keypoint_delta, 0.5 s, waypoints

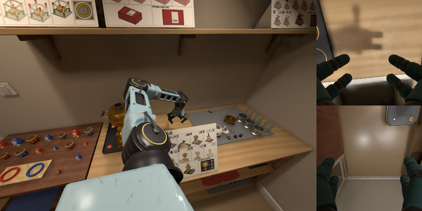R 373 249 -497, 0 100 0, -21 0 98, 112, tips 19 -66 131, 19 66 131, -19 66 131, -19 -66 131. L 140 564 580, -1 99 11, 100 0 8, 59, tips 19 37 120, 19 -38 120, -19 -37 120, -19 38 120. Base. Head 78 36. Camera 1518, 0 59 81, 100 0 0

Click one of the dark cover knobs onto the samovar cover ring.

R504502502500500500500500500 L505502500494500500502500500t500500500i500501500m500500500r500500500 B592497460 E500500
